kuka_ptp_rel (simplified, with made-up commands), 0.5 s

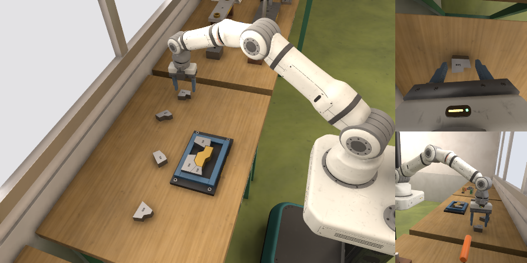R joints 21 59 58 0 63 -119, 721 -260 867, 0 0 -100, -99 -13 0, 68. Torso joints 485. Camera 286 664 1720, 26 -61 -75, -94 -32 -7

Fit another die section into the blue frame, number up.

PTP_REL {A1 0.07, A2 1.28, A3 -0.52, A4 -0.02, A5 -0.75, A6 -0.57}
